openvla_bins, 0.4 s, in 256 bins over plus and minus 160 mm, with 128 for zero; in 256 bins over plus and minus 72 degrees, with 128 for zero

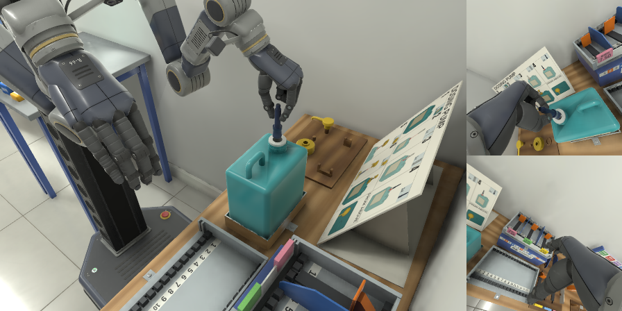R -147 -6 469, 5 75 66, 74 42 -53, 96, tips 15 -12 123, 21 106 124, 4 106 125, -13 107 122, -28 104 102. L 94 -86 713, 5 75 66, -88 -27 38, 2, tips 16 -34 124, 17 -57 126, 7 -45 63, -10 -43 56, -22 -42 51. Base. Camera 694, -5 -75 -66

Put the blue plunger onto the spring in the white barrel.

128 128 128 128 128 128 255 128 128 128 128 128 128 128 128 128 128 128 128 128 128 128 128 130 130 128 128 128 0 128 128 128 128 128 128 128 128 128 128 128 128 128 128 128 128 128 128
